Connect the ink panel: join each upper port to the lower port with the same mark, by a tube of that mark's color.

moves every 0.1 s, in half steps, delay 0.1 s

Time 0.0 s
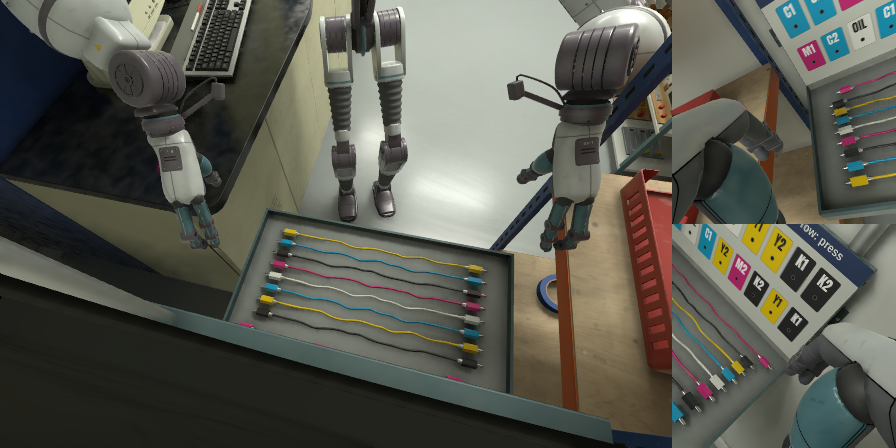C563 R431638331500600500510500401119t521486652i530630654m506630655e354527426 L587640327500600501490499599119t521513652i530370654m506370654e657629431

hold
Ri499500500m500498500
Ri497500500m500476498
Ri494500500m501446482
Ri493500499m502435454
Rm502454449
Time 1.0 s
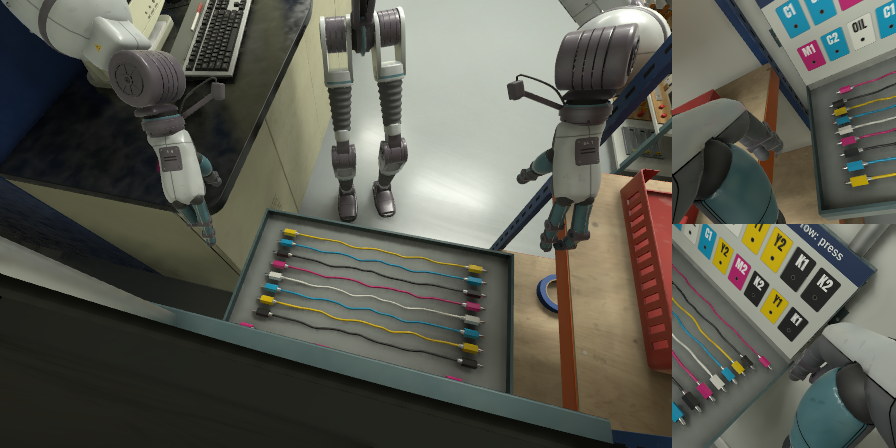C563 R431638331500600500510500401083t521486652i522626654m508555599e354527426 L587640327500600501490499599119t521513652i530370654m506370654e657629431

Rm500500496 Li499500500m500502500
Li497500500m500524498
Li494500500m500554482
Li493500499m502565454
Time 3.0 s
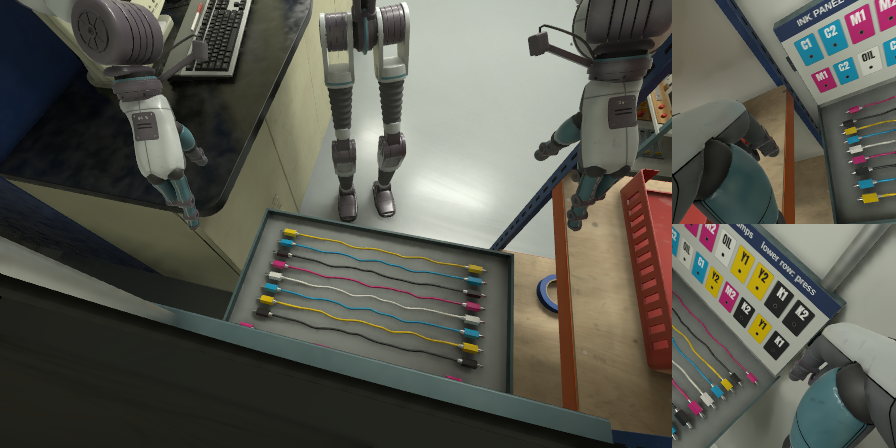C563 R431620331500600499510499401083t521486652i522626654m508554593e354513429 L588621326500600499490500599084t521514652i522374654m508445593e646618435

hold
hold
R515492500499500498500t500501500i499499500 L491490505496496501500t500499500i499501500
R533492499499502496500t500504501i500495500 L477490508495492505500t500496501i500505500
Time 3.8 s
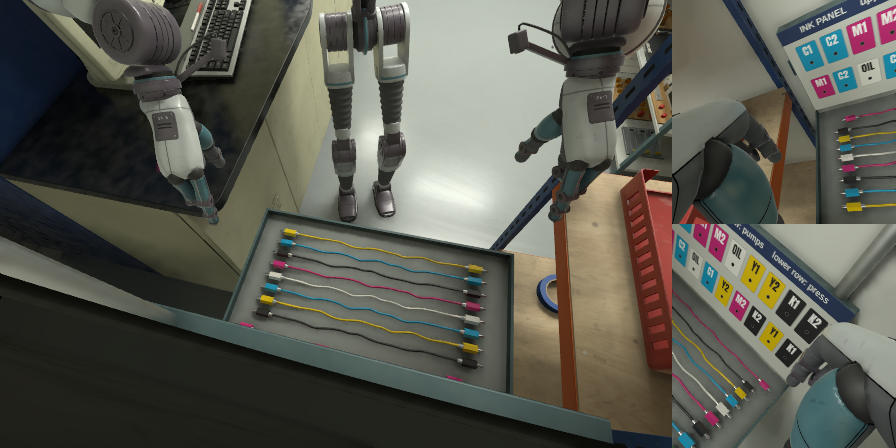C563 R442619331504600500508499400071t522494653i522615655m508554593e358510421 L579621329493600494480505598071t522506653i522385655m508445593e641624436

R609476495495506491500t500511500i500492500 L431484529483474519500t500489500i500508500
R609476495497506490500t500511500i500490496 L448498537482474517500t500489500i500510496
R609476497497504490500t500509498i501490490 L478518548482474517500t500491498i501510490
R609476497497504490500t501510492i502490485 L505538557481476520500t501491492i502510485
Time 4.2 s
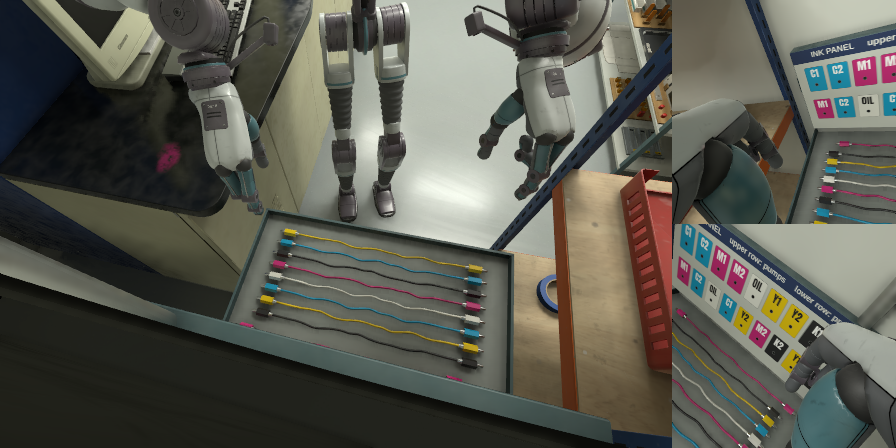C563 R464615330510600497504497400052t522507653i522604654m508554593e369506407 L565618334483596479462513591052t522493653i522396654m508445593e630634439

R609476497497504490500t502510485i503491485 L526552565481476520500t501490485i502509485e508542635
R609476497497504490500t502510483i502492491 L536560571481474520500t502490483i502508491e510532651
R607476495497504490500t501508488i501491496 L539562572483474519500t501493488i501509496
R607476495497506490500t500508494i501490499 L536562571483474519500t500493494i501510499
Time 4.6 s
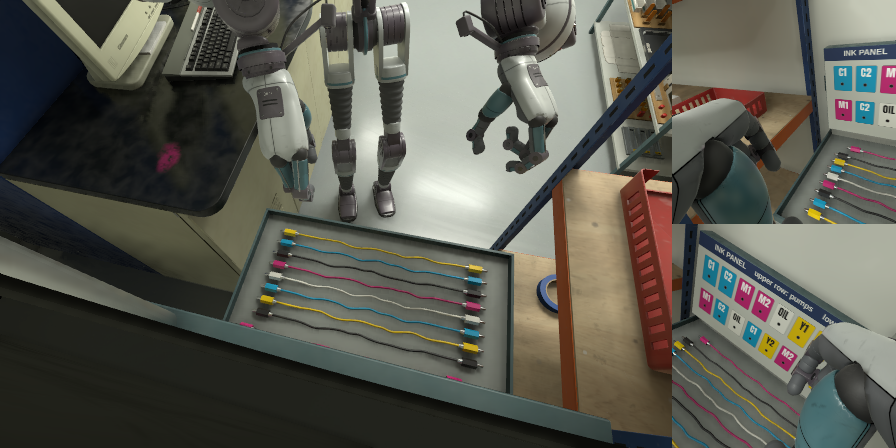C563 R487610329516599496501495400031t524521639i525591636m508554593e383502393 L568627346475589462443518580031t524479639i525409636m508445593e630643465

R600478495497506490500t500509498i501490500 L536564569481474520500t500492498i501510500
R592482495498504492500t500508499i501495500 L536566569481474520500t500491499i500505500e470504668
R570486497496502495500t500506500i500496500 L536564571481472520500i500504500e458496665
R546488500497502497500t500506500i500498500 L536564571481472520500t500493500i500502500
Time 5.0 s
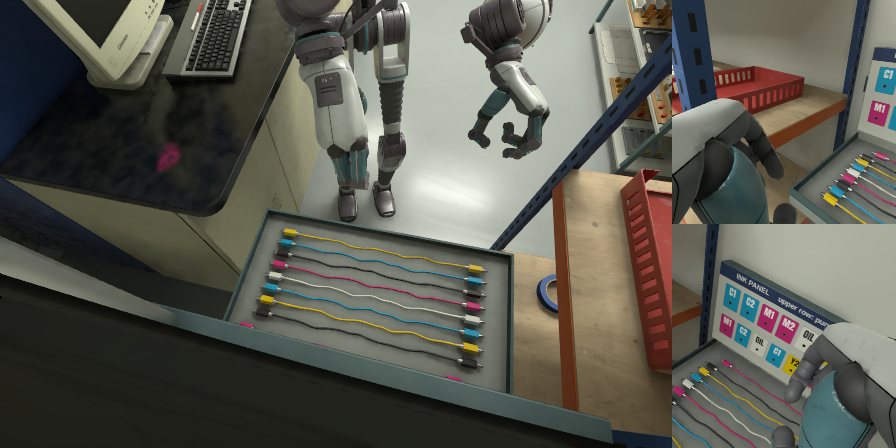C563 R508606328521597494497494400015t524532633i526579635m508554593e398500381 L575640360471579446427518566016t524469633i526420635m508445593e627646499

R519496501t500498499i500497499 L534566571482474517500t500502500i500503499
R504498499499500498500t501507496i502489495m500500497 L532566570482474517500t501493497i502511495m500500497
Rt500500501i500500501m500501500 L530560564482474517500t501500500i500501500m501500500e407484627
Rt500502502i499503502m500500501 L528554557484478517500t500498501i499497502m500500501e410482604
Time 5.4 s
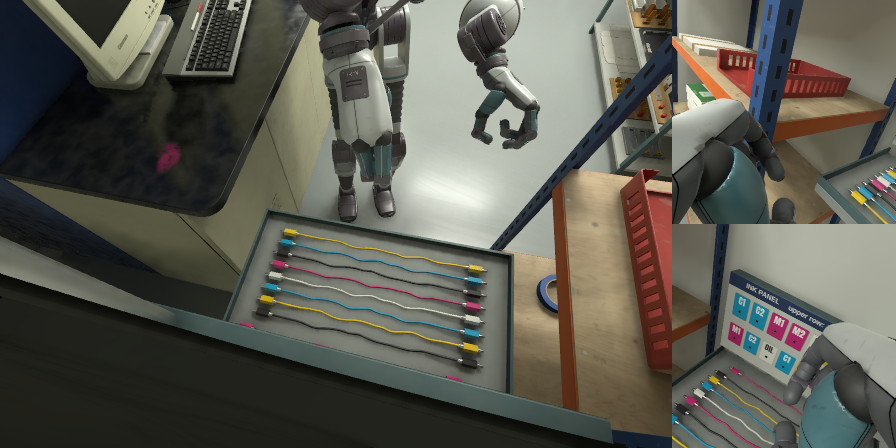C563 R514604328523597492496493400008t524536632i527574634m508554592e403499378 L583652374473567431414515548009t524465633i527426634m508445592e613643531

Rt500499501i500503501 L522542542489484511500t500501501i500497502e428486572
R502500499t500502500i500502500 L516528527491488507500t501491496i502509496m500500498e448490545
L508514512t500498500i500499500m500500501e470496521
Rt500501500 Lm500500501
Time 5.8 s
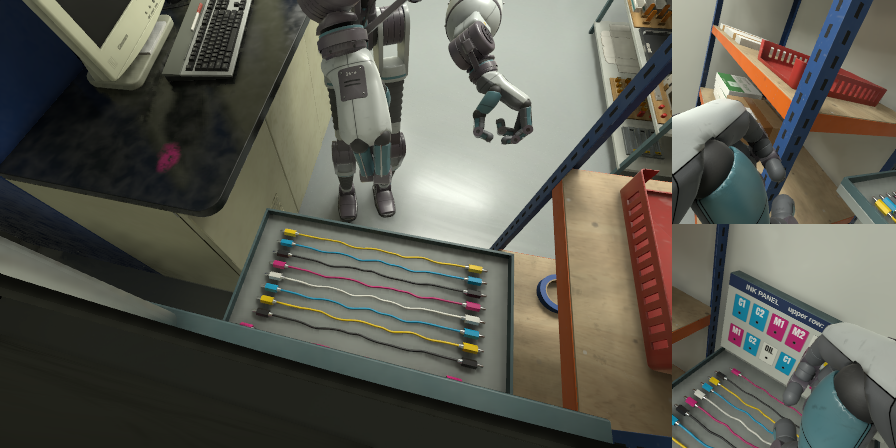C563 R514604328523597492496493400006t524538633i527576635m508554593e403499378 L588660384476558422407511536004t525461632i527427634m508445592e599640548

hold
hold
hold
hold
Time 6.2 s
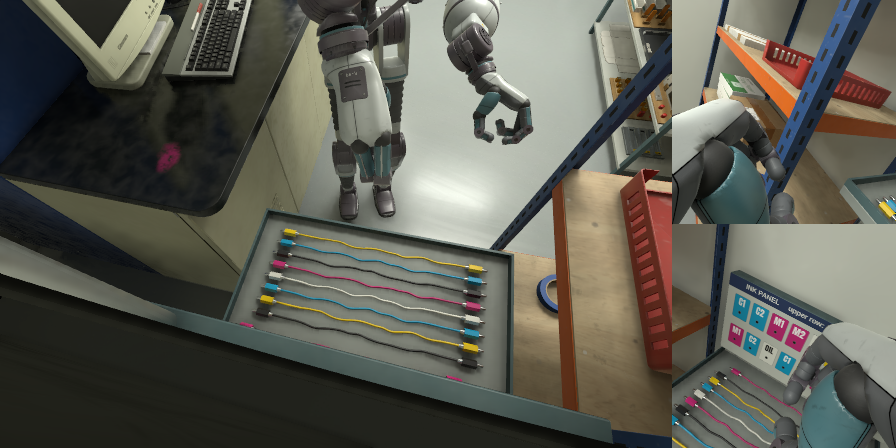C563 R514604328523597492496493400006t524539633i527577635m508554593e403499378 L588661384477557421407511535006t524461633i527423635m508445593e597639549

B499501497
B498506489
B495512477
L502500501501500502500 B492519464
B490524453
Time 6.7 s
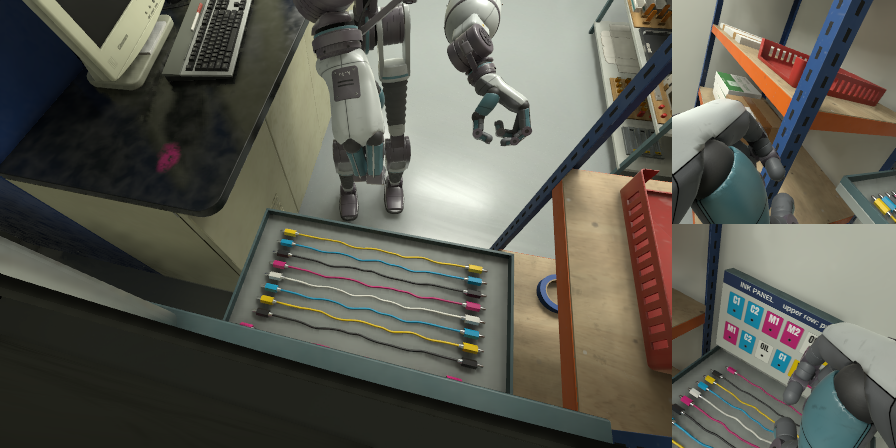C563 R511604329523597492493493401006t524539633i527577635m508554593e402499383 L586661382475558422408511538006t524461633i527423635m508445593e601640547

B489529444
B487533436
B486536431
B486538428
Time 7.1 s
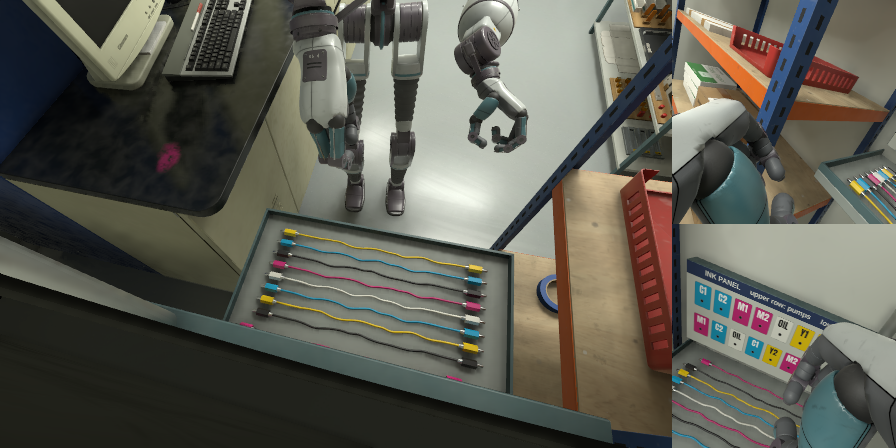C563 R499604337521597488477493403006t524539633i527577635m508554593e399499407 L581661378463558427415510552006t524461633i527423635m508445593e621640538

B486538428
B487537429
B487535433
B488531439
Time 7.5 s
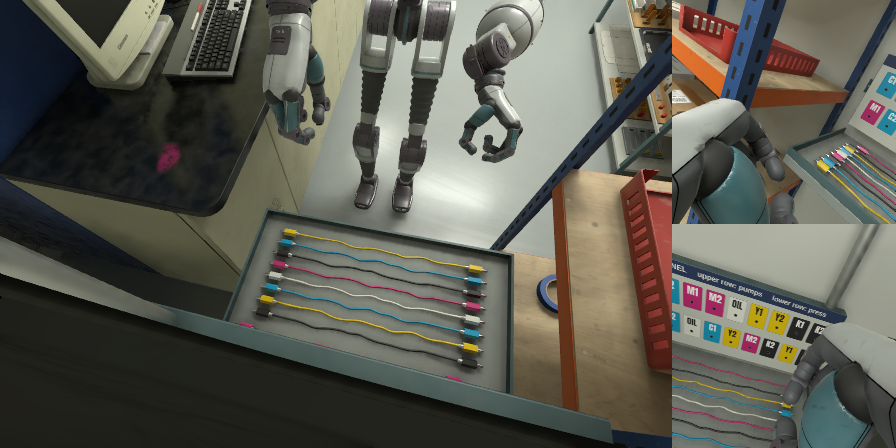C563 R485604350518597484458493410006t524539633i527577635m508554593e401500439 L574661373448558436428510568006t524461633i527423635m508445593e645640521

B490527447
B492522457
B493516469
B496509482
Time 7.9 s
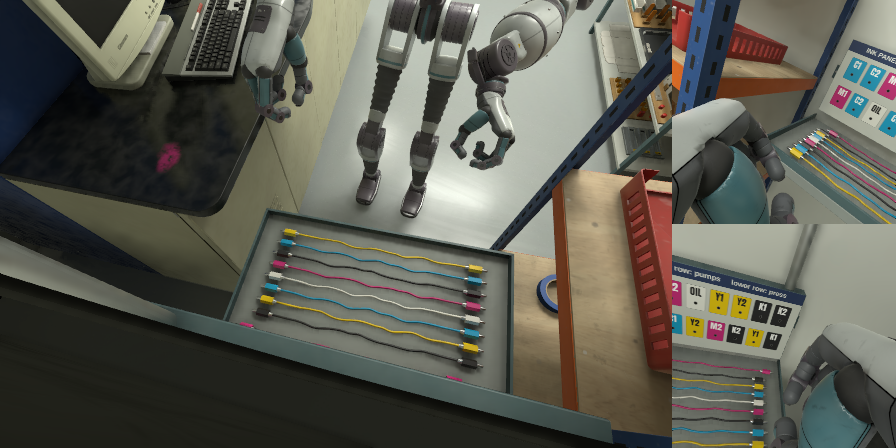C563 R475604362516597481444493418006t524539633i527577635m508554593e407500463 L567661370439558445439510579006t524461633i527423635m508445593e661640505

hold
hold
hold
hold
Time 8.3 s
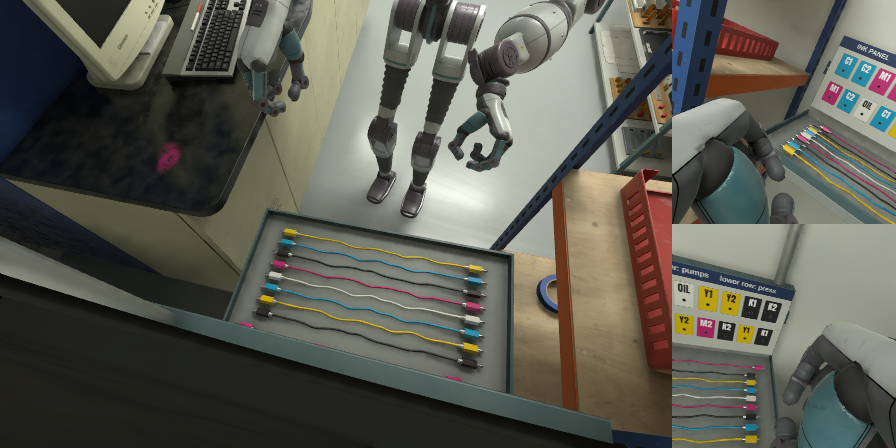C563 R474604364515597481441493419006t524539633i527577635m508554593e408499467 L566661370437558448442510581006t524461633i527423635m508445593e664639501

hold
hold
hold
hold
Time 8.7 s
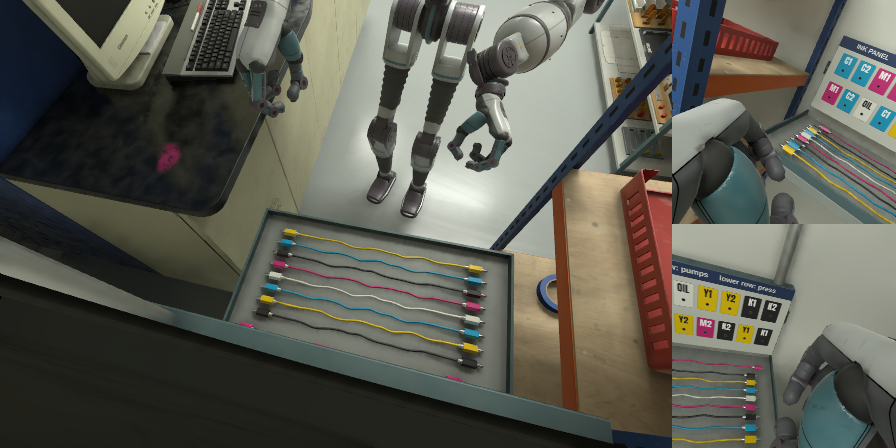C563 R473604364515597481441493419006t524539633i527577635m508554593e408499467 L565661370437558447442510581006t524461633i527423635m508445593e664639501

hold
Re491516505
Re482536509
Re475552513
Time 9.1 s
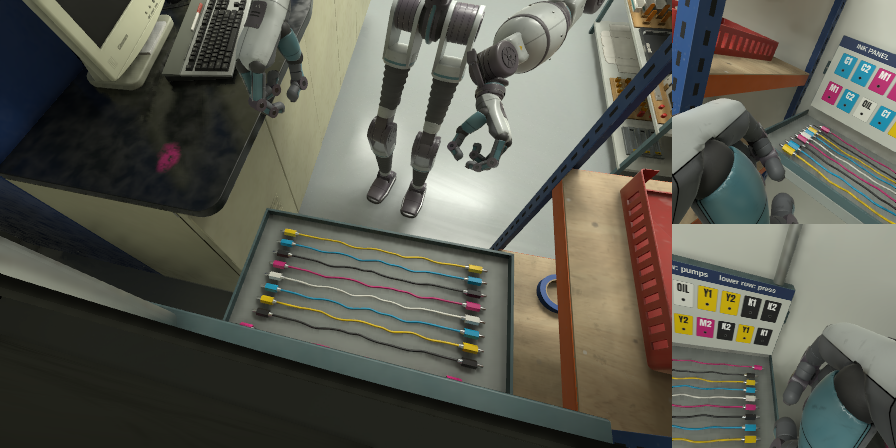C563 R473604364515597481441493419006t524539633i527577635m508554593e408500467 L565661369437558448442510581006t524461633i527423635m508445593e664639501

Re475556513
Re480552510
hold
hold
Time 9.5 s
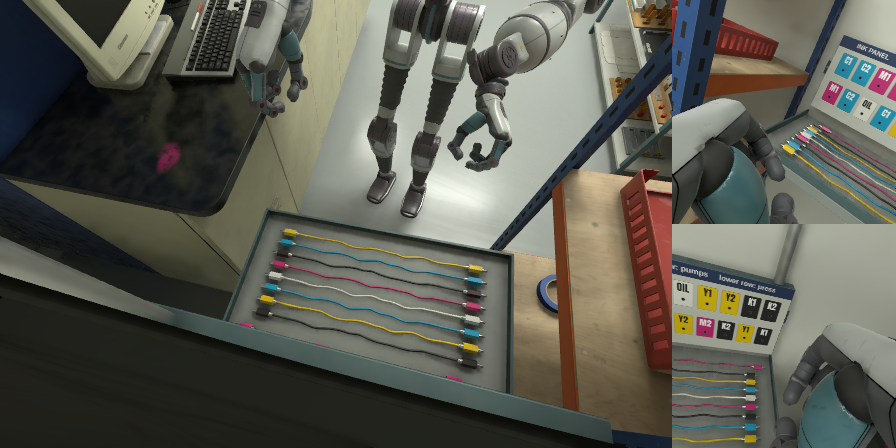C563 R473604364515597481441493419006t524539633i527577635m508554593e403511470 L565661370437558448442510581006t524461633i527423635m508445593e664639501

hold
hold
hold
hold
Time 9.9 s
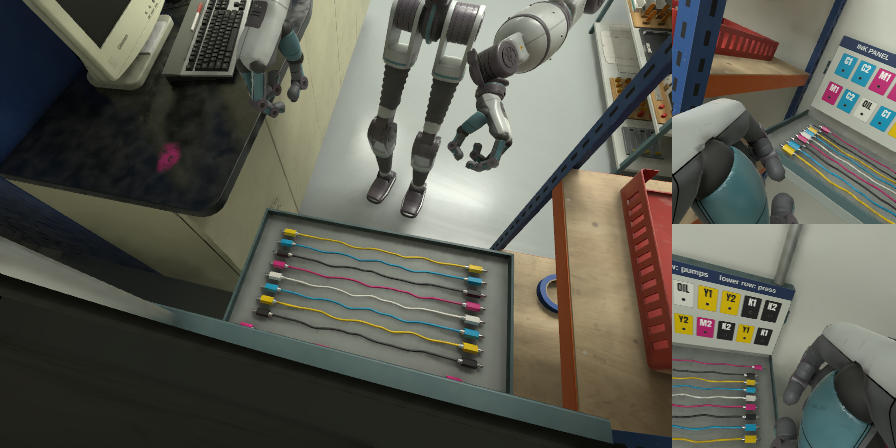C563 R473604364515597481441493419006t524539633i527577635m508554593e403512470 L565661370437558448442510581006t524461633i527423635m508445593e664639501

hold
R496500501
R493502504
R487502506e497494511
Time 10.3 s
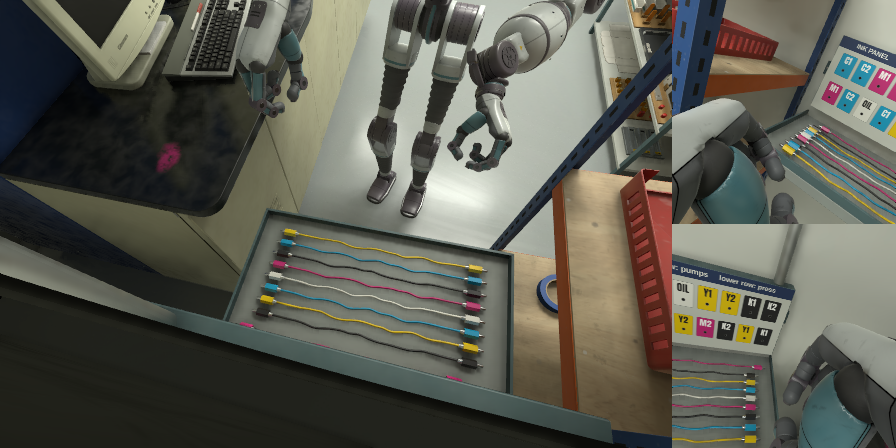C563 R473604364515597481441493419006t524539633i527577635m508554593e402512470 L565661370437558448442510581006t524461633i527423635m508445593e664639501

R480504510501500502500e499486513
R474504511e500480516
R469506515501500502500e498478523
R464506518501500502500e497476528
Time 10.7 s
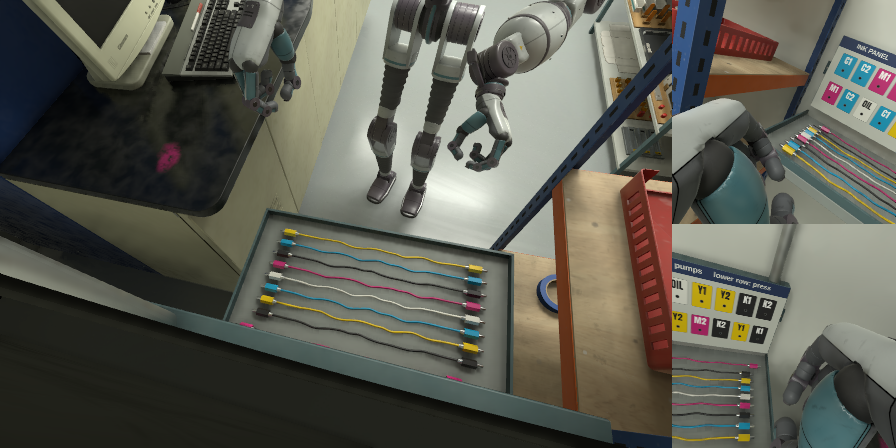C563 R469605366514597481441492419006t524539633i527577635m508554593e402510473 L565661370437558448442510581006t524461633i527423635m508445593e664639501

R457508524501500504500e498472532
R452506528e498470538
R448504531e501466541
R446510536502502501500e498468544
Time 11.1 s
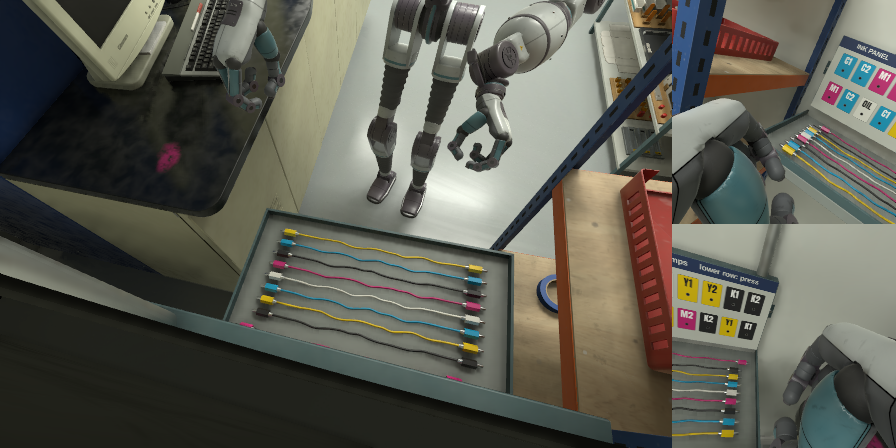C563 R460606370512597481442491419006t524539633i527577635m508554593e401504480 L565661369437557447442510581006t524461633i527423635m508445593e664639501

R442506539e501466548
R441508543504502499500e502464551
R441506548e501466558
R438508554503502497500e504468559
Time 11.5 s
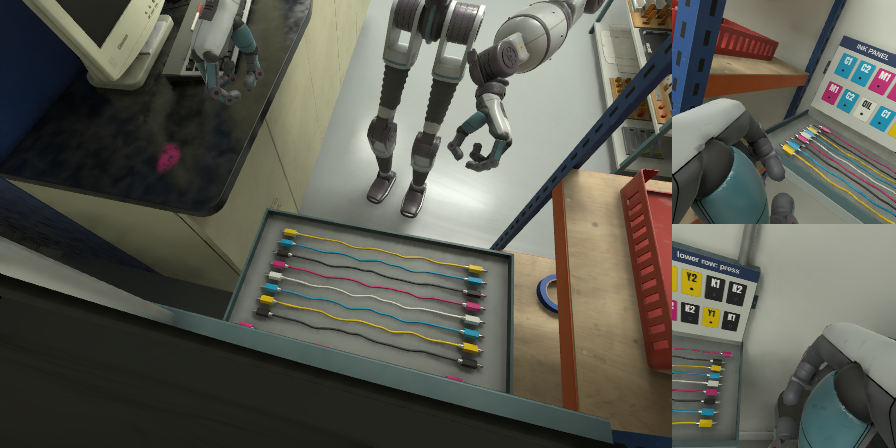C563 R449608378512598482441492420006t524539633i527577635m508554593e401498490 L565661369437557448442510581006t524461633i527423635m508445593e664639501

R439508558501502498500e503472563
R442506562501502496500e504474567
R447508564502502493500e504474565
R452508565502504491500e508476566 Le500500500
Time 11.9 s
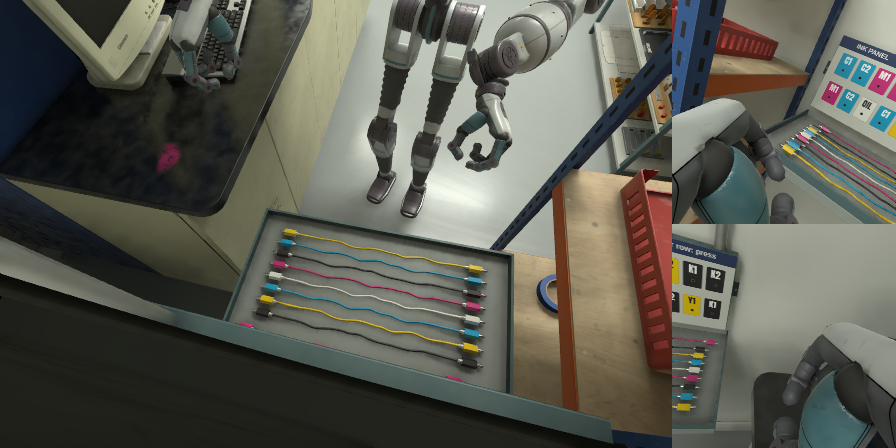C563 R436610390515597482440494420006t524539633i527577635m508554593e401492504 L565661370437558448442510581006t524461633i527423635m508445593e664639501

R457508568502504491500e510480566
R463512570501502489500e510484566
R470514571501502489500e508488568
R475512569501502487500e510492566
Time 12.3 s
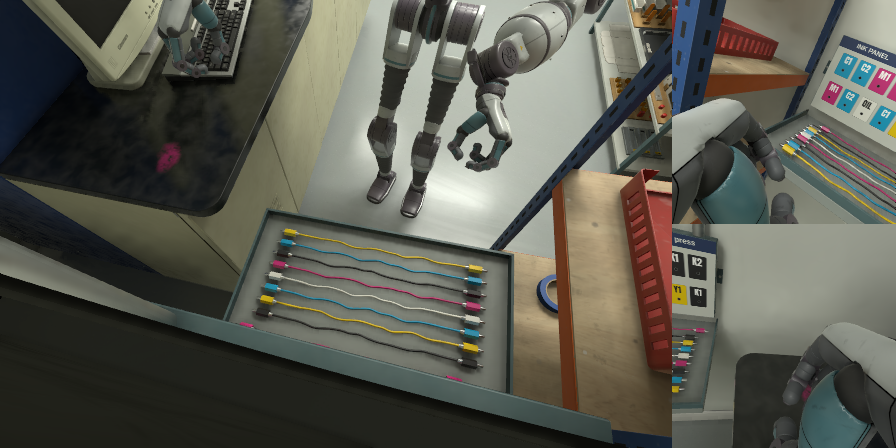C563 R427612404521596482438499422006t524539633i527577635m508554593e402489519 L565661370437558448442510581006t524461633i527423635m508445593e664639501

R484518569500502485500e509498562
R488514563498502484500e509500564
R496514561498502484500e510500559
R502516560498502484500
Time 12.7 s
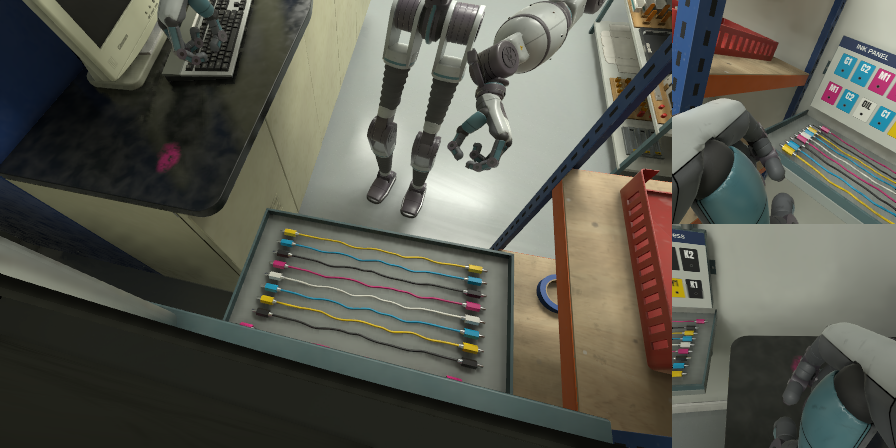C563 R424614417531593480437504422006t524539633i527577635m508554593e404489534 L565661370437557448442510581006t524461633i527423635m508445593e664639501

R507516554498500484500
R512516551498500484500
R515514546498500484500
R519512540498500484500
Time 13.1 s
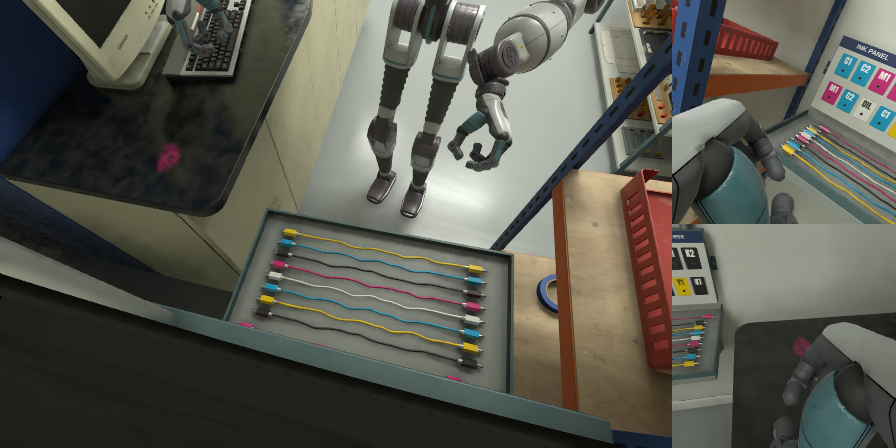C563 R425617429541588478437510423006t524539633i527577635m508554593e405492546 L565661370437557448442510581006t524461633i527423635m508445593e664639501

R520512536498498484500
R522512533496498485500
R521510530496500487500
R520508526497500488500
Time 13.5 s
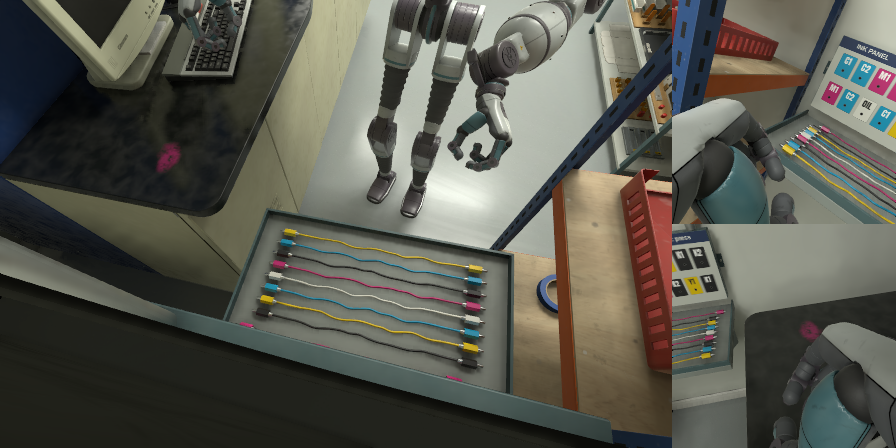C563 R430620437551583476439514422006t524539633i527577635m508554593e407496554 L565661370437558448442510581006t524461633i527423635m508445593e664639501

R518508520497498490500
R517506516497498490500
R514504513498498492500
R511502509498498494500
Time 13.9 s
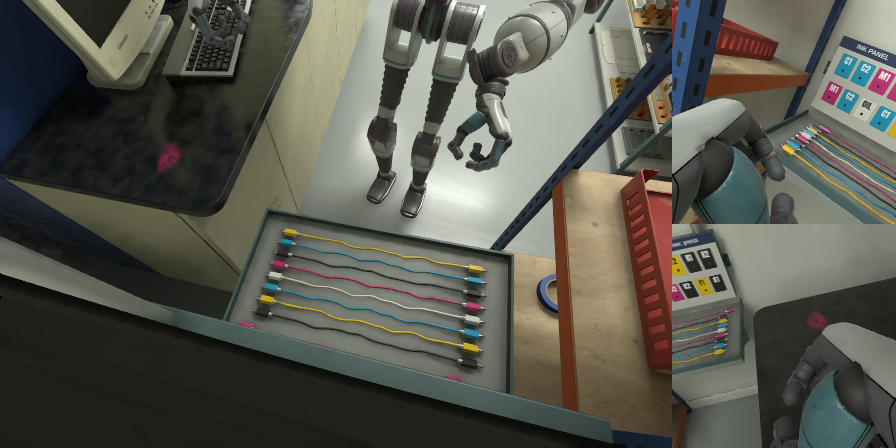C563 R434621441557578474441517421006t524539633i527577635m508554593e407499560 L565661370437558448442510581006t524461633i527423635m508445593e664639501

R508504508499500496500
hold
hold
R500500500
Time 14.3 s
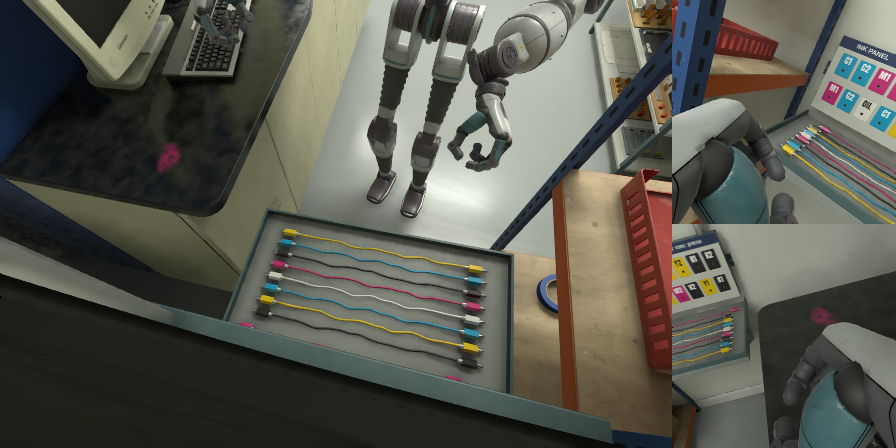C563 R436621443559576473441518421006t524539633i527577635m508554593e408500562 L565661370437558448442510581006t524461633i527423635m508445593e664639501

hold
hold
R508506490498500501500 L487502491500502500500
R516512475494504502500 L473504478499506498500
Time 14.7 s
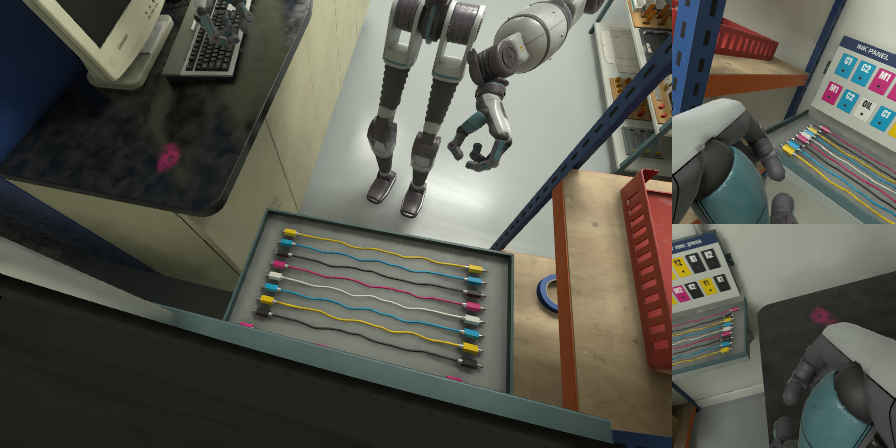C563 R436621443560576473442518421006t524539633i527577635m508554593e408500562 L565661369437558448442510581006t524461633i527423635m508445593e664639501

R529526455490508503500e474608528 L450506460501510498500
R541534437487510506500e469654523 L429508445501514498500e482536399
R550542424483512507500e472680510 L417510434501516496500e476538382
R552542417483514507500 L415512432501518496500e473534379
